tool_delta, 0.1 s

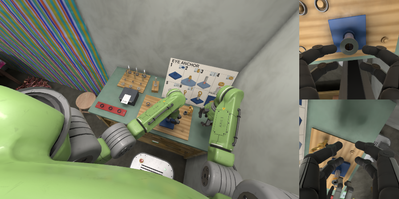R 323 657 254, 0 100 0, 8 0 -100, 23, tips 18 -20 147, 18 20 147, -18 20 147, -18 -20 147. L 124 728 288, 1 100 0, 89 -1 -46, 43, tips 18 30 131, 18 -29 131, -18 -29 131, -18 29 130. Base. Camera 838, 0 86 51, 100 0 0

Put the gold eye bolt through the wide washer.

R492480502500501474499t500500500i500500500m500500500r500500500 L499481483500500511499t500500500i500500500m500500500r500501500 B500500500
